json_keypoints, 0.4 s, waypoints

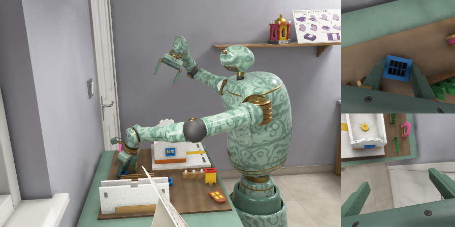R 465 -241 1198, 45 29 -85, 87 9 49, 110. L 698 154 834, 36 -20 -91, -49 -87 0, 46. Base. Camera 549 1469 1479, -6 -96 -28, -100 7 -3
{"right": {"points": [411.4, -276.4, 1299.9, 408.8, -246.8, 1166.8, 521.4, -235.7, 1230.2]}, "left": {"points": [655.4, 178.5, 943.6, 682.0, 125.0, 834.4, 714.4, 182.9, 834.1]}, "base": [0.0, 0.0, 0.000]}

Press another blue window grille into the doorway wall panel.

{"right": {"points": [411.2, -277.0, 1299.8, 408.5, -247.4, 1166.7, 521.1, -236.3, 1230.1]}, "left": {"points": [655.2, 178.6, 963.5, 683.2, 127.2, 854.3, 713.2, 180.7, 854.1]}, "base": [0.0, -0.2, 0.000]}
